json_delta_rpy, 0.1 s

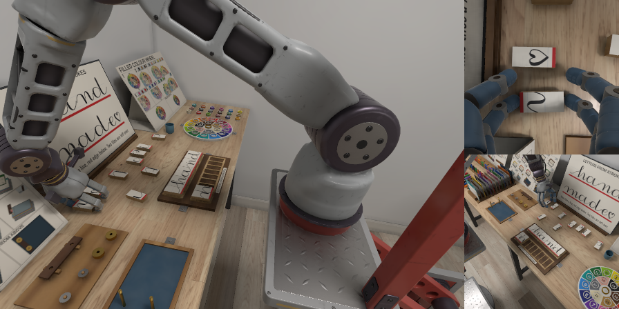R 840 2 24, 3 -43 -90, -100 -6 -1, 57, tips 18 -37 147, 18 36 147, -18 36 147, -18 -36 147. Base. Camera 399 419 521, 10 -84 -54, -98 -18 9

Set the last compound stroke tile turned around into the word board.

{"arm": {"grip": 0.17, "thumb": {"thumb_x": 0.0, "thumb_y": 10.4, "thumb_z": -3.0}, "index": {"index_x": 0.0, "index_y": -14.5, "index_z": -5.0}, "middle": {"middle_x": 0.0, "middle_y": -14.5, "middle_z": -4.1}, "ring": {"ring_x": 0.0, "ring_y": 14.4, "ring_z": -5.0}}}
